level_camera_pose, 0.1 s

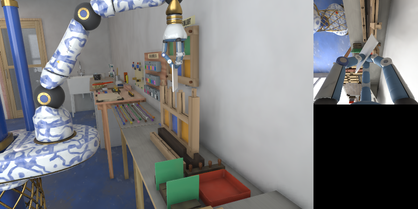R 71 40 846, 0 100 0, 97 0 -25, 0, tips 0 -10 146, 5 4 145, -5 4 146. Base. Camera 1263, -1 22 97, 100 4 0
R518510461500600500597500475000t500500500i500500500m500500500 B500500500

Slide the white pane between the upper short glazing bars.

R519508472500600500600500492038t500529479i468480468m533480467
